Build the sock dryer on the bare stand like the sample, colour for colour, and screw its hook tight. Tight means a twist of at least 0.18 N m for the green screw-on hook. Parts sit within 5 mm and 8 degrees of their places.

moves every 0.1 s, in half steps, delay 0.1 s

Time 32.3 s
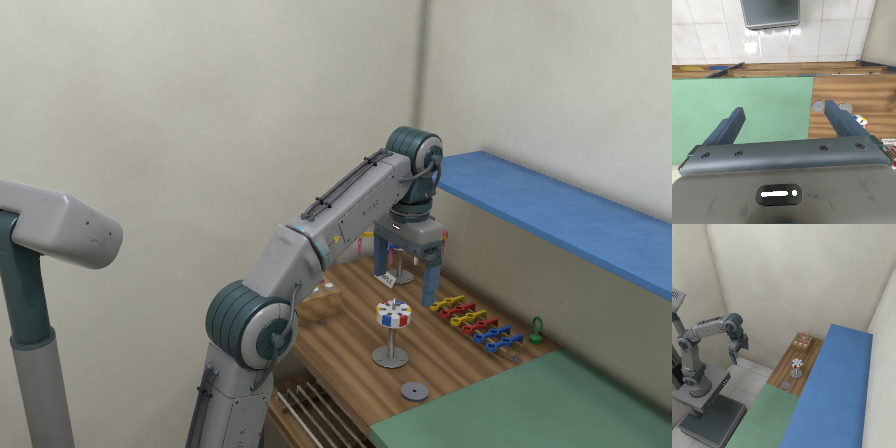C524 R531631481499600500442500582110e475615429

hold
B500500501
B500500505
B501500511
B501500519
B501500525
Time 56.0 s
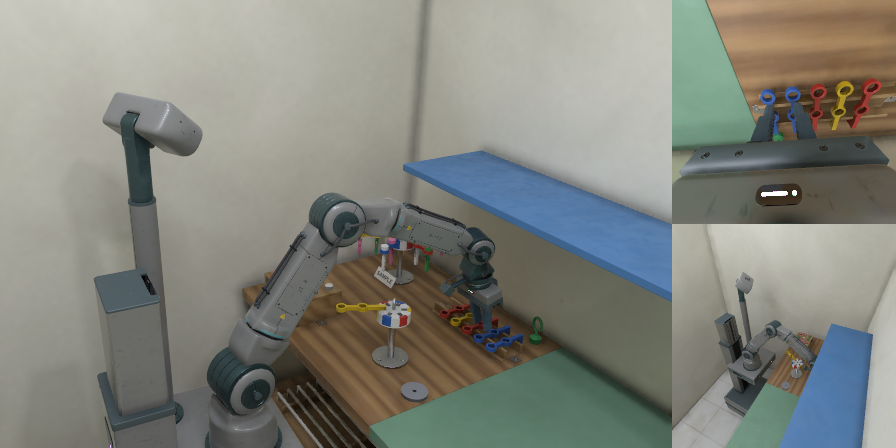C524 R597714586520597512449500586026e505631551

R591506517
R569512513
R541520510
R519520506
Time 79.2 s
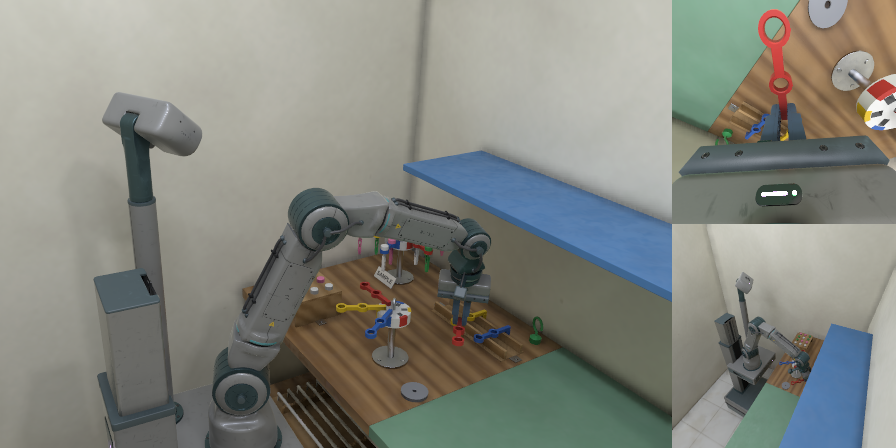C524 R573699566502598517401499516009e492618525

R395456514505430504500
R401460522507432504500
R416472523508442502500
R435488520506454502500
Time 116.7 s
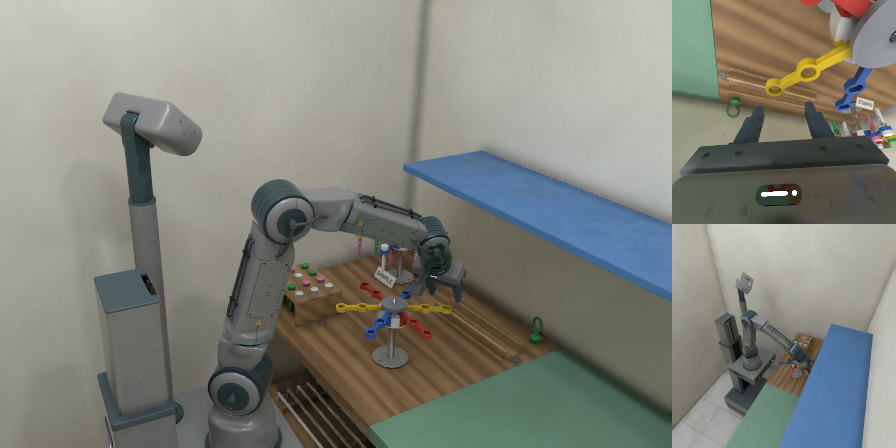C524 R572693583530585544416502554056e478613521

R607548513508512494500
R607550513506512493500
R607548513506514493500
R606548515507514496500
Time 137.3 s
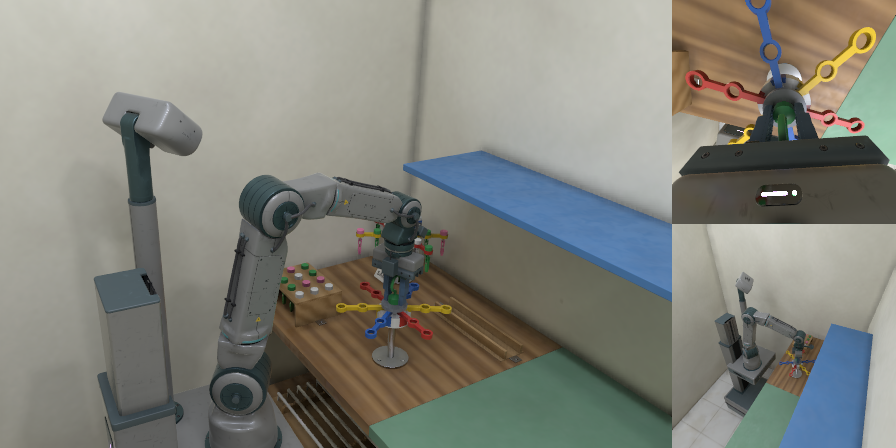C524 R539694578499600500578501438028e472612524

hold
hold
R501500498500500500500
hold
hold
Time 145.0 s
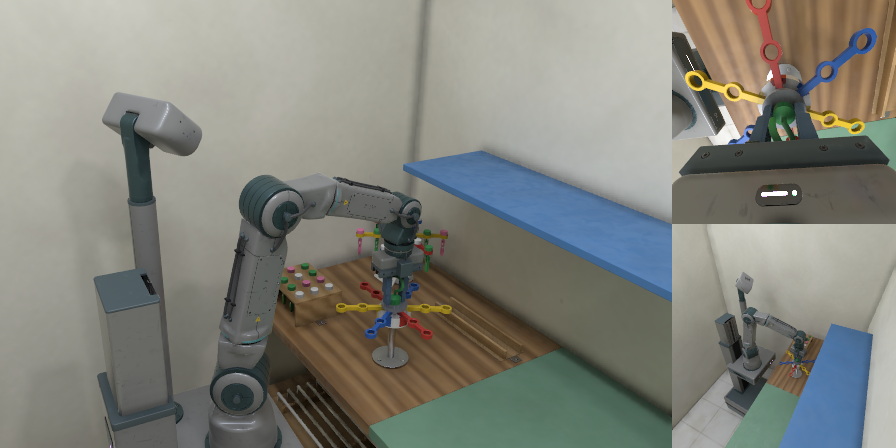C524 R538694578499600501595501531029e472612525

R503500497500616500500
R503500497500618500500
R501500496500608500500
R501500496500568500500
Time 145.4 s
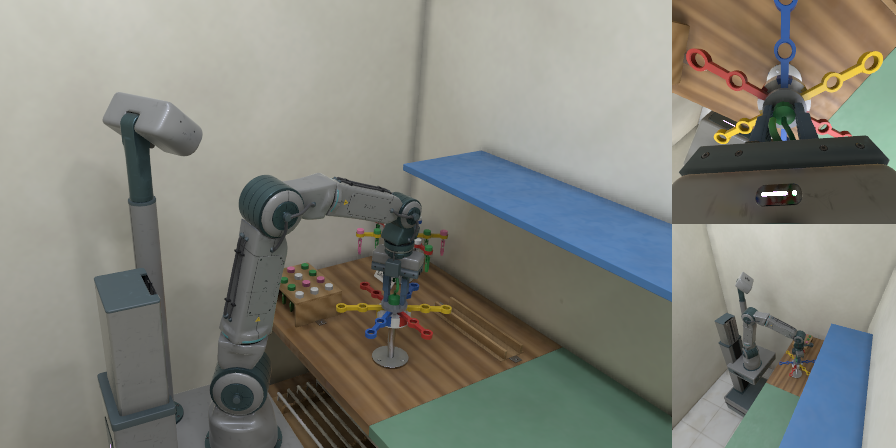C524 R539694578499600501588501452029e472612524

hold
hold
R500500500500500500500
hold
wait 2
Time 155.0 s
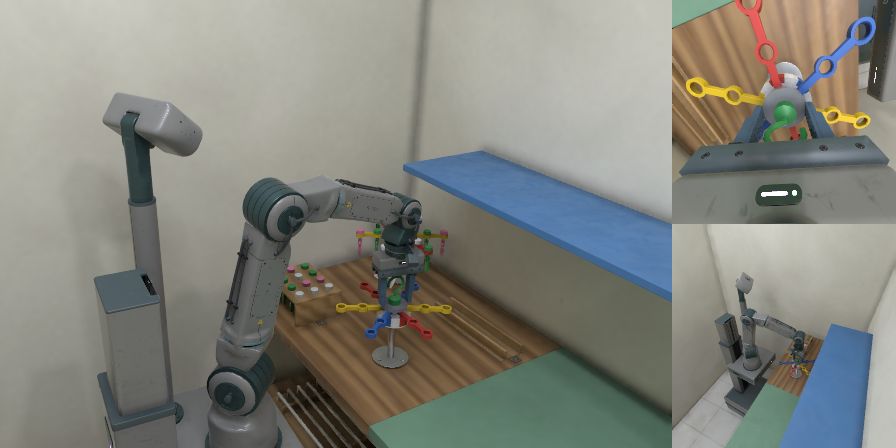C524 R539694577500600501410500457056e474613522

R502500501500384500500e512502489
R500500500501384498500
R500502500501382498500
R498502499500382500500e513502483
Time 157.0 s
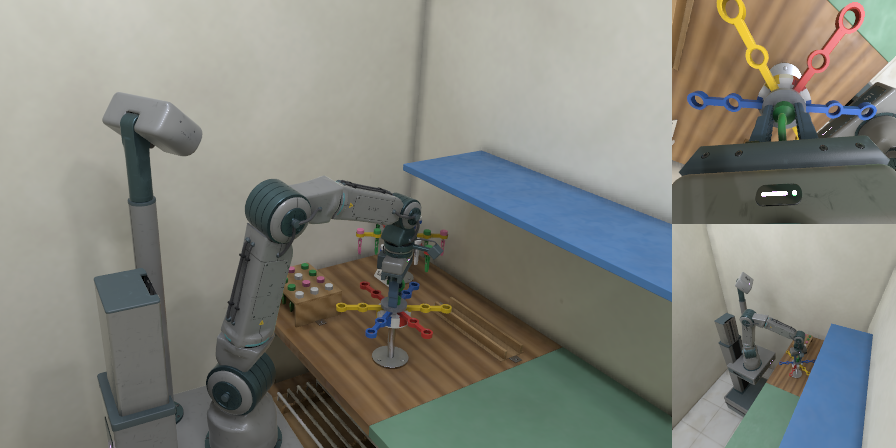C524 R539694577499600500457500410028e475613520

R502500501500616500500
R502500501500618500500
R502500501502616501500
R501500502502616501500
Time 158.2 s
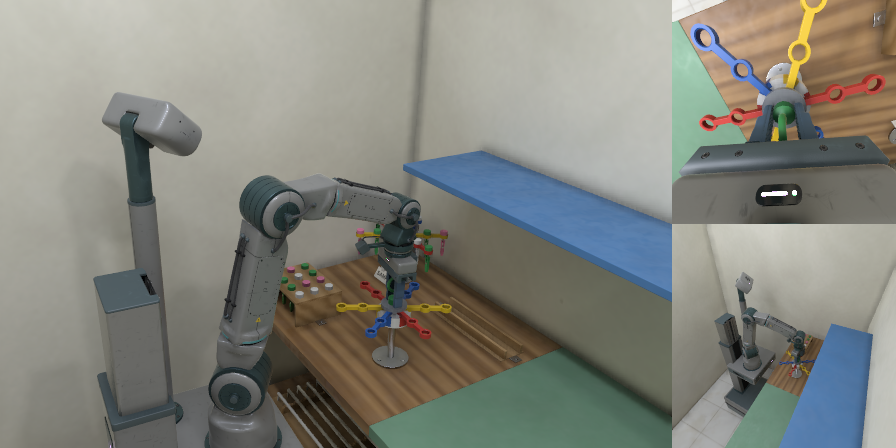C524 R538695577499600500474500597029e473612524

R504500499500586500500
R504500499500568500500
R504500499500560500500
R504500499500558500500
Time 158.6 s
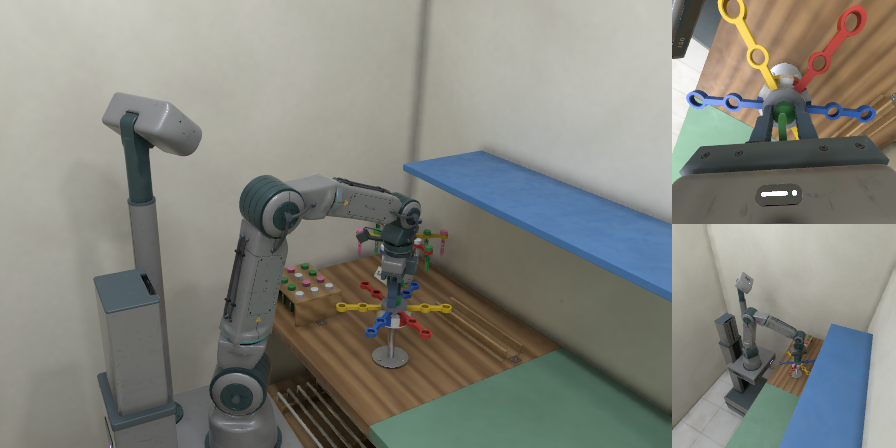C524 R538695578499600500536501593029e473612524

R504500499501558498500
R504500499501558498500
R504500499500558500500
R504500499500560500500
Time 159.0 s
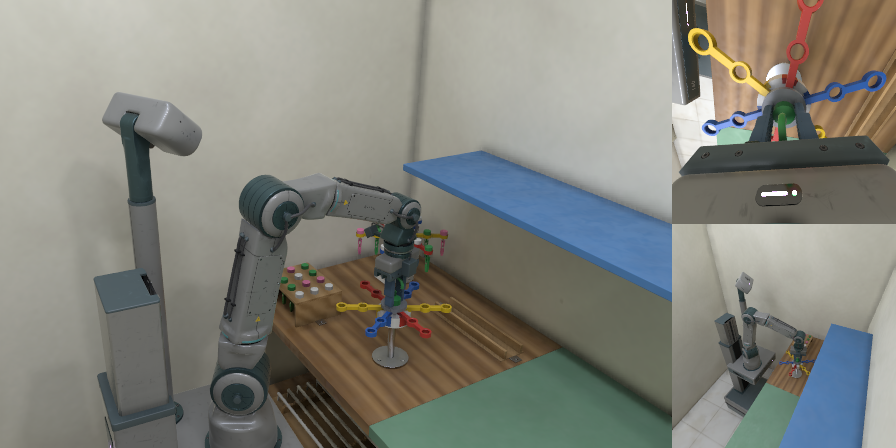C524 R538695578499600500570501572029e472612525

R502500499500560500500
R502500499500552500500
R502500499500538500500
R502500501500528500500
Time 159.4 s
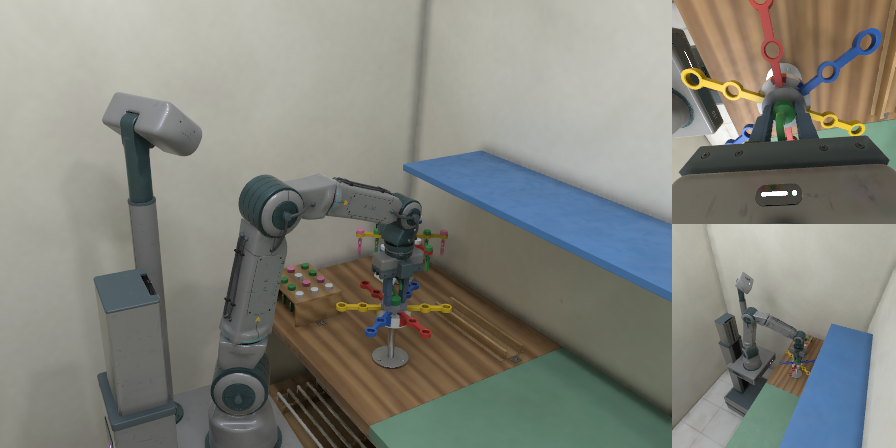C524 R538695577499600500592501540029e472612525

R502500501500522500500
R500500500500500500500
hold
hold
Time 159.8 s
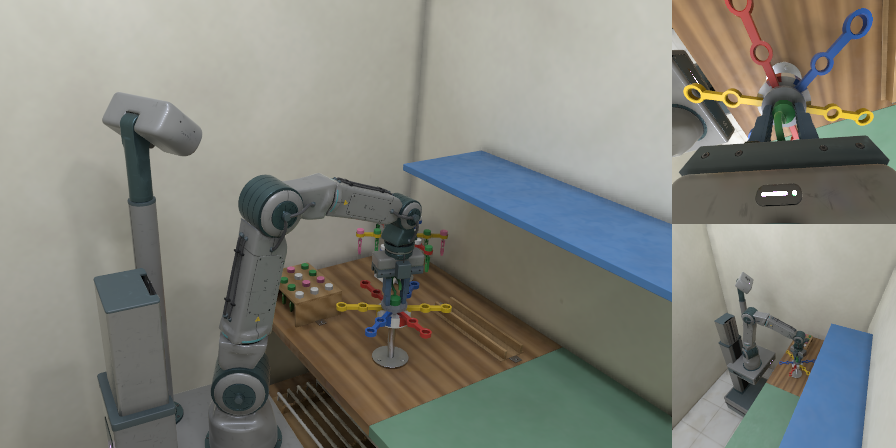C524 R538695577499600500596501528029e472612525

hold
hold
R500500500500498500527
hold
hold
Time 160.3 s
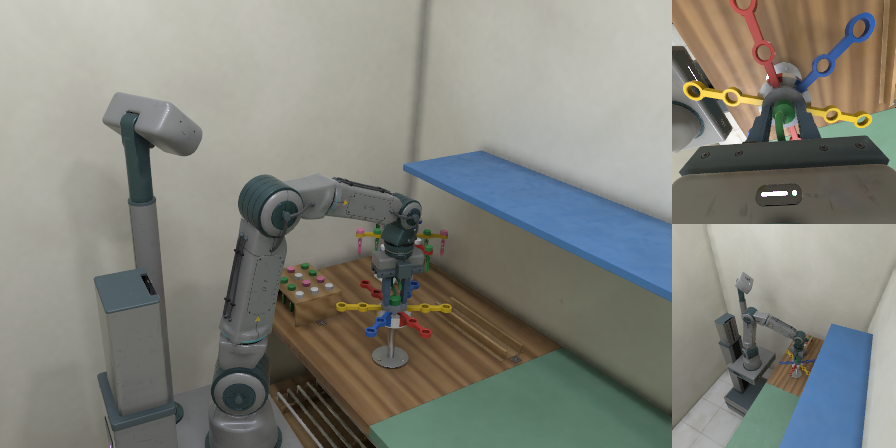C524 R538695577499600500595501530049e472612525

hold
hold
R500492500
R500480500
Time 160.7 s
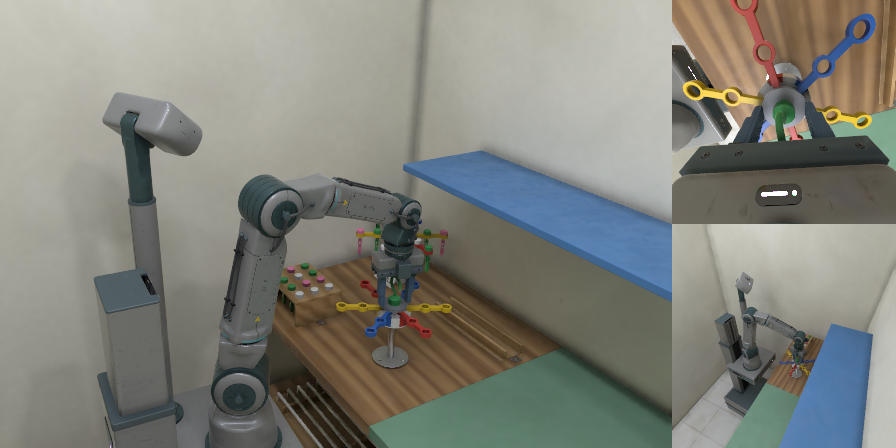C524 R538695577499600500595501531056e472612525

R500456500
R501430498
R500414500
R498410499
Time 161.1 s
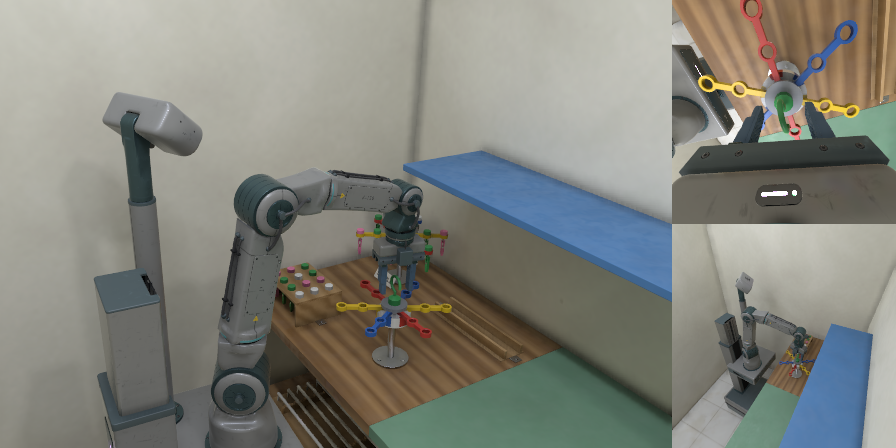C524 R539684577499600500595501531056e470612525

R498424499
R500446500
R500472500
R500490500
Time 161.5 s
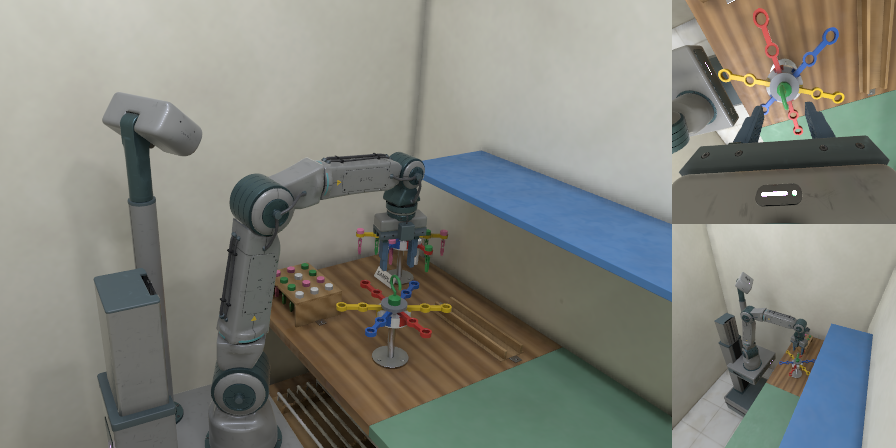C524 R539670577499600501595501531056e468612525

hold
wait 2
R499502502500498500500
R498504508500494500500
R493506515500490500500
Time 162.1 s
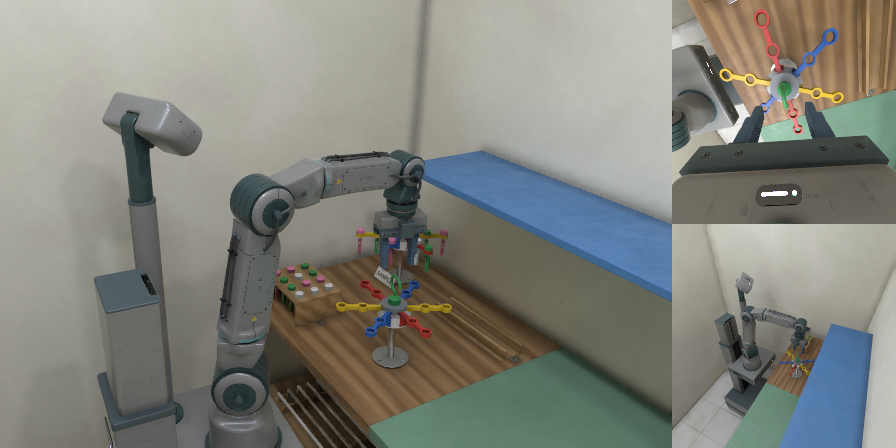C524 R538670577499600500595501531056e468612525

R489510522500484500500
R485514529501480498500
R481518534501474498500
R475520541501470498500
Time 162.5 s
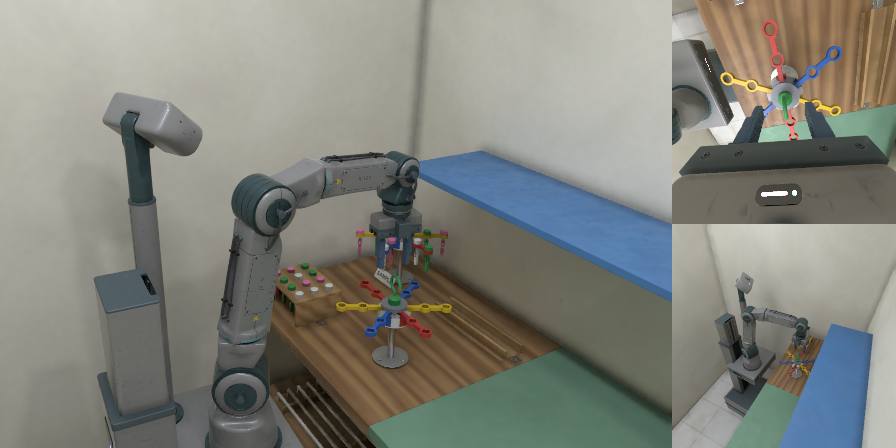C524 R536672582500600500591500542056e469612525

R469524547501464498500
R465526552501460498500e497502516
R460528555499456498500e497502518
R452532561499452498500e497502518
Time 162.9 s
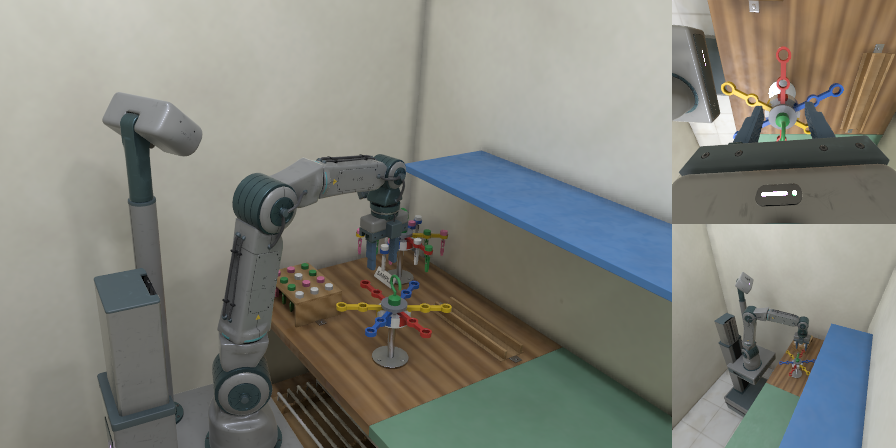C524 R530677591501600501577499563056e469612527

R448534562501450496500e497500516
R445534559501448496500e495500517
R439536557499446496500e494502519
R435536558499446498500e494502519
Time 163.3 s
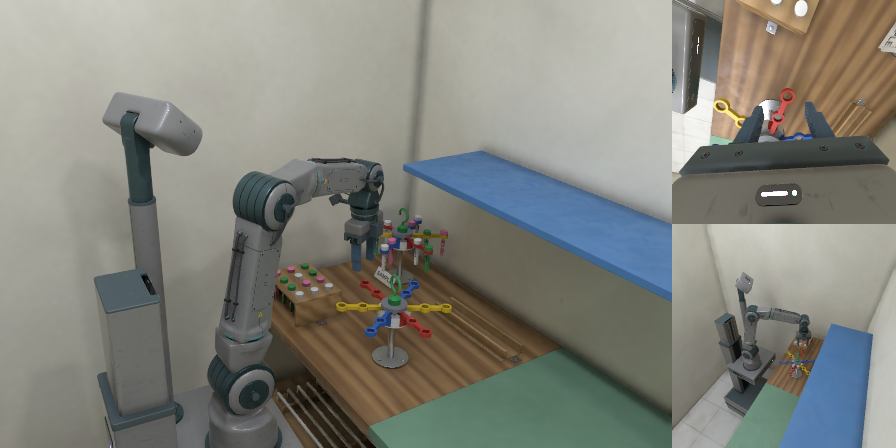C524 R519684604503600501549498587056e469612531

R432536553499446498500e492502519
R429534549501446496500e488502519
R425536546499446496500e487502517
R427532543499448496500e487502517
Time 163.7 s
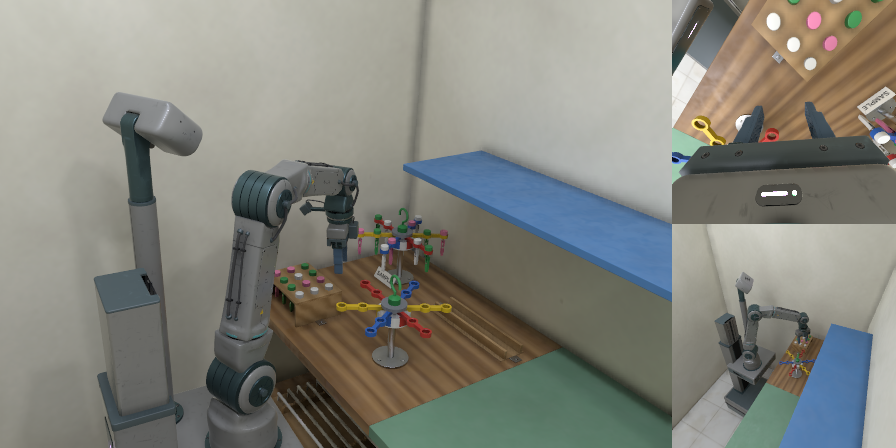C524 R505691615505600502513497599056e467613535

R428532537499450496500e487502517
R430530531501454496500e483502514
R434528526499456498500e483502514
R439524521499460498500e486502512
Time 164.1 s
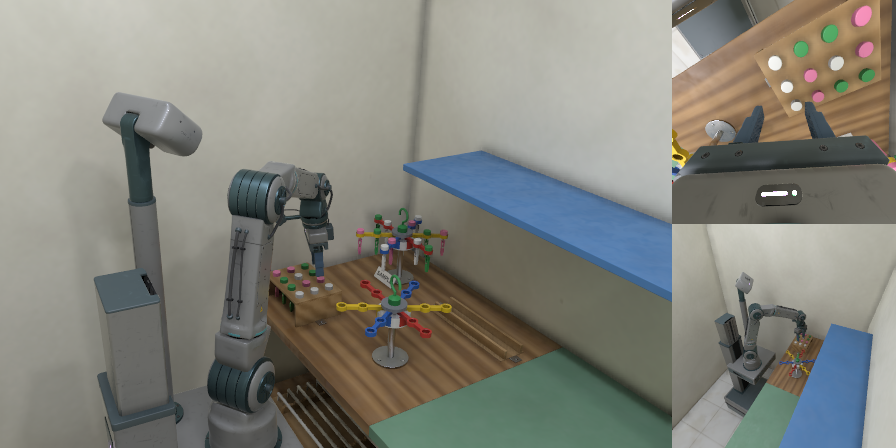C524 R491698622507600504478498598056e464613538

R444522519499464496500e486500511
R450518512501470496500e488500507
R457516510501474498500e488500507
R469512507500478500500
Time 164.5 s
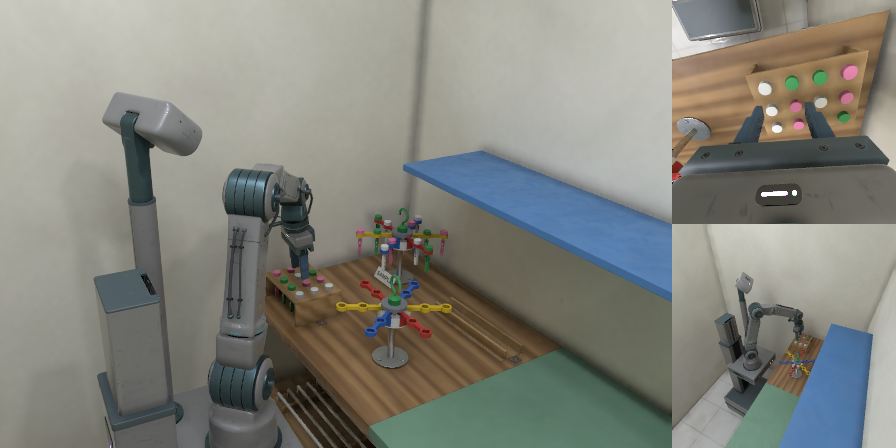C524 R480702625509600505455499589056e461613541

R475510505500484500500
R484506504500490500500
hold
hold
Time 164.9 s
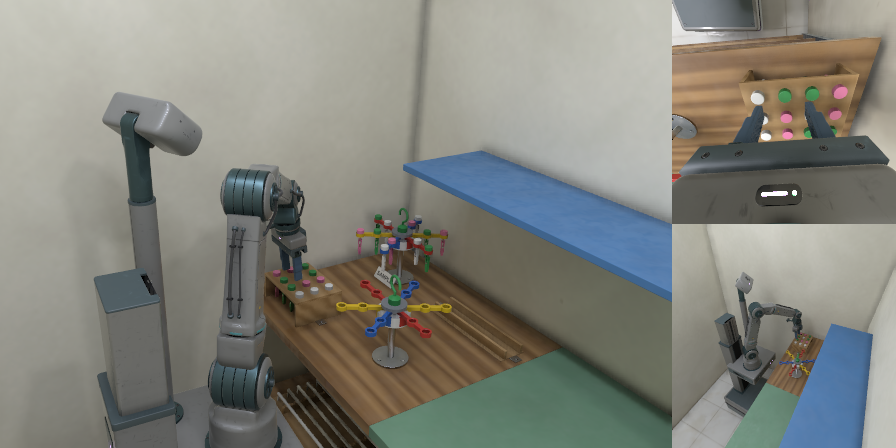C524 R475704626508599506446500584056e460613541

hold
R498496499501500498479
hold
R498504501
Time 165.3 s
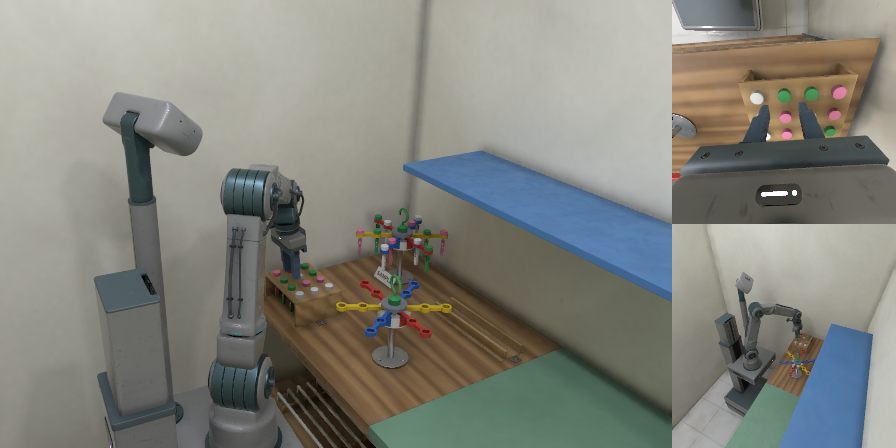C524 R475704626509599506446500584035e460613541

R500516500498498499500
R500522500
R500518500
R502510501
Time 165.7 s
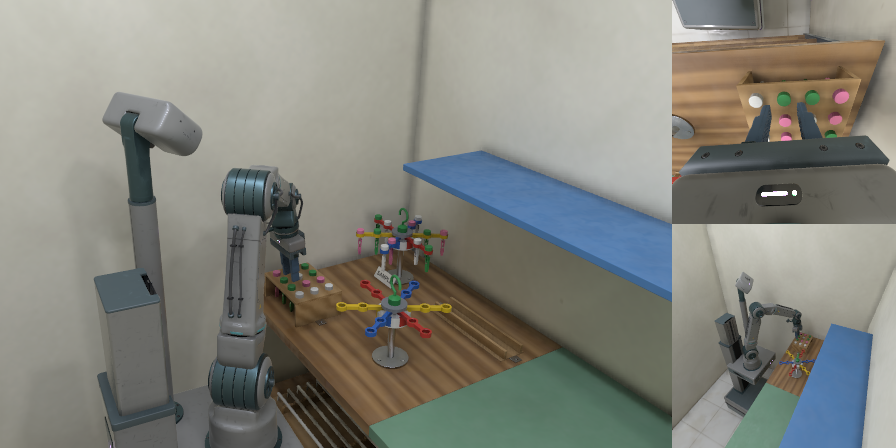C524 R475707627509599505445501584035e460614542

hold
hold
hold
R500506500
R500516500
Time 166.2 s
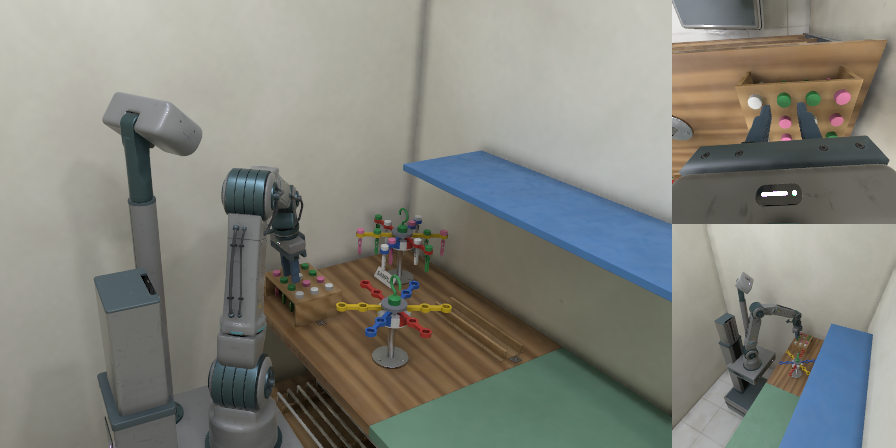C524 R475708627509599505445501584035e460614543

R502528501
R502536501502500501500
R502532501
R500520500
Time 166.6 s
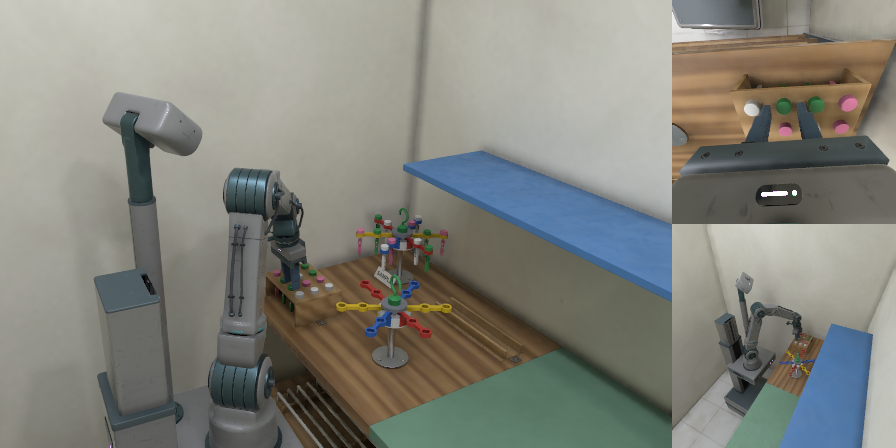C524 R475713627509599506445500584035e461614545

R500508500
hold
R500502500500500500465
hold
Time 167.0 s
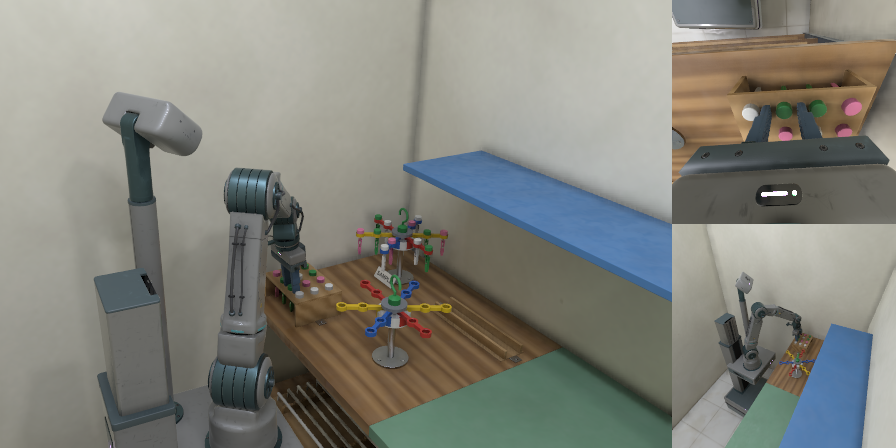C524 R475715627509599506445500584035e461615546

hold
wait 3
R500488500
R500472500
R500442500
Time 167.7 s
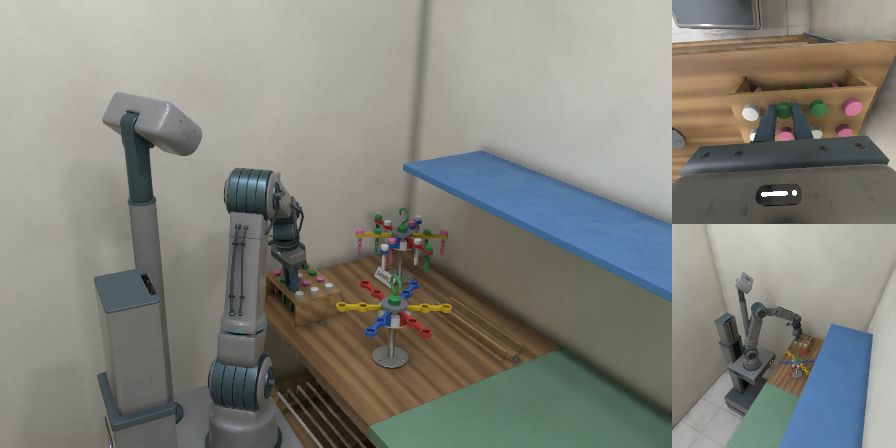C524 R475715627509599506445500584021e461615546

R500420500
R501404498
R506400493
R523410478
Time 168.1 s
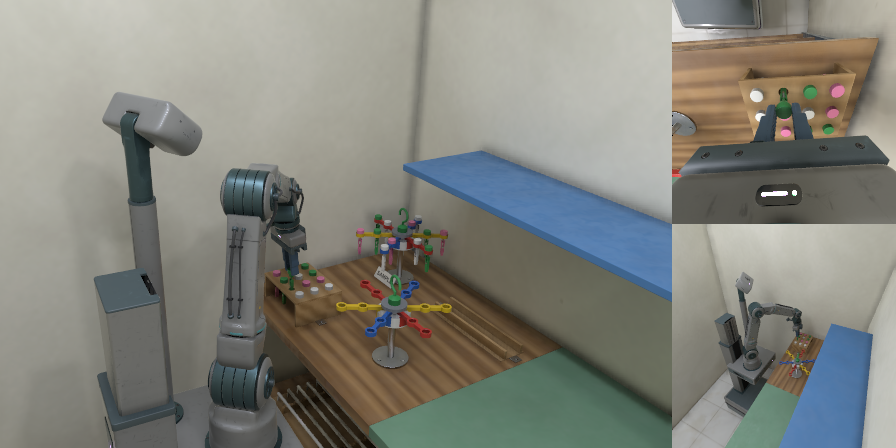C524 R475700627509599506445500584021e460613540

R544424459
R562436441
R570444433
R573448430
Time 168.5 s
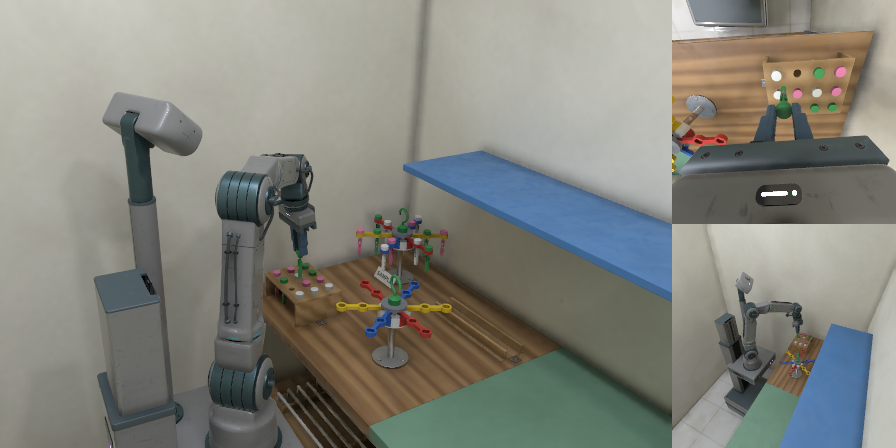C524 R483684620509599506445499584021e459611531

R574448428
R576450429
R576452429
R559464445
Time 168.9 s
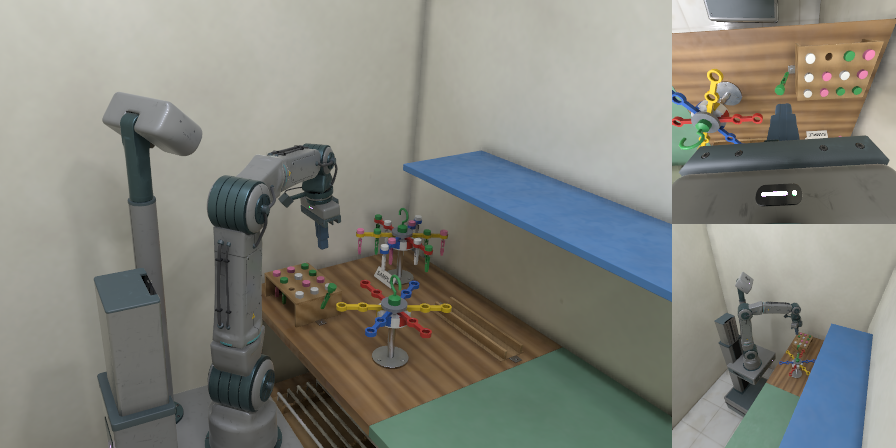C524 R498673605509599507445499584000e458611521

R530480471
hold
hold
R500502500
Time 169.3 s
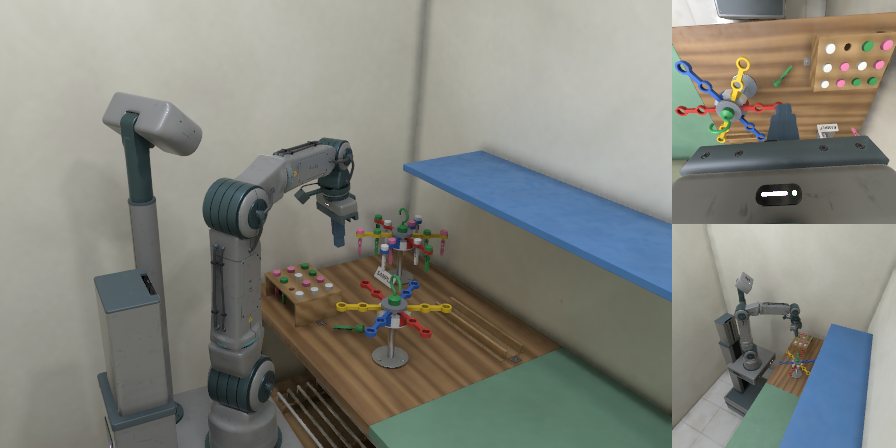C524 R505668598509599506445499584000e457611517

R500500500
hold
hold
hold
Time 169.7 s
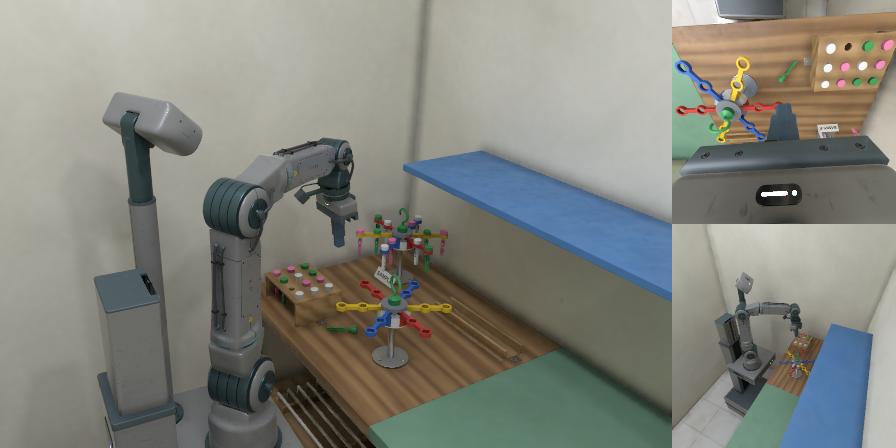C524 R505668598509599506445500584000e457611518

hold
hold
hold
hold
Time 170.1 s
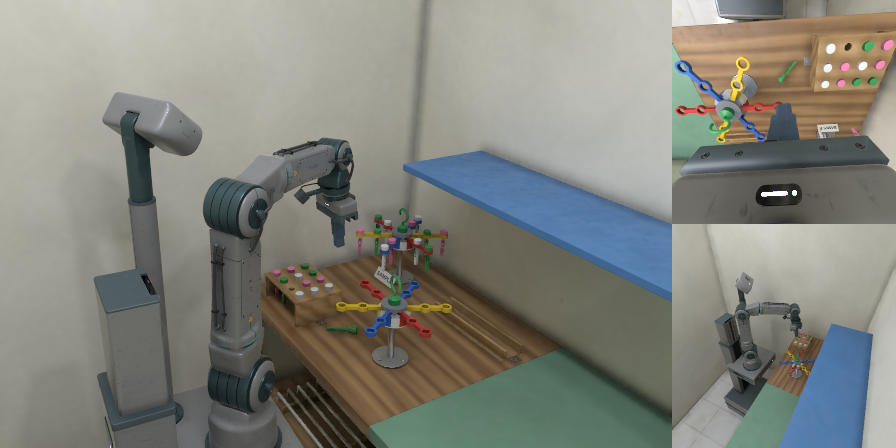C524 R505668598509599506445500584000e457611518

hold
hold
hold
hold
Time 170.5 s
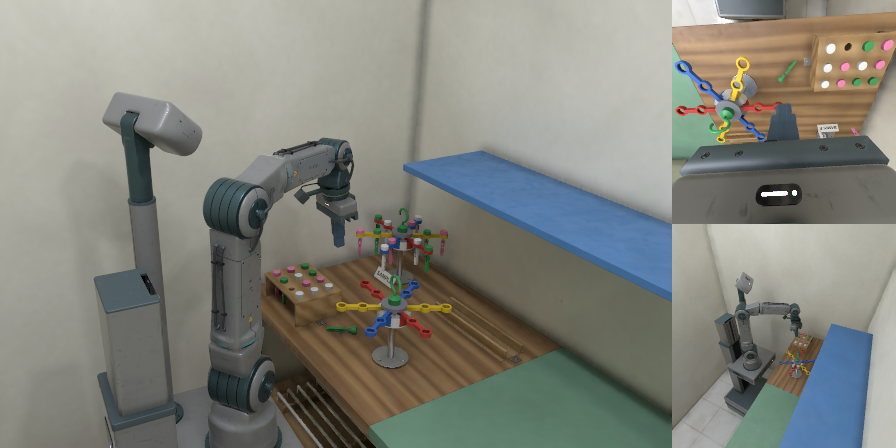C524 R505668598509599506445500584000e457611518

R500506500500504500500
R499518502499508502500
R498538506501516504500
R500558508501524504538
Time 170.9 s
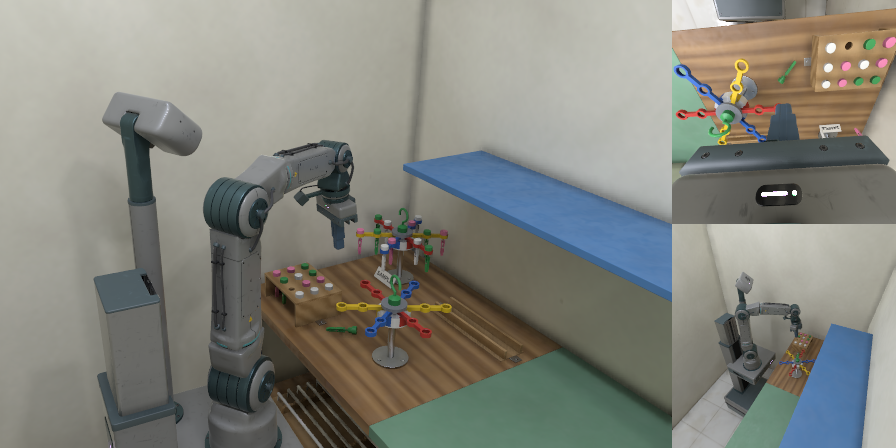C524 R505670598508600506448499586000e457611518

R499574510501532504500
R498582512500538506500
R498586512500540506500
R500586513500538506500
